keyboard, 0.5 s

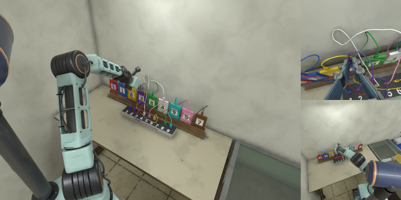R -43 665 960, 36 72 59, 85 0 -52, 11. Base. Camera 865, 2 62 78, 100 -3 0

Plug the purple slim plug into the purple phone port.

> a3 f5 l1 x11
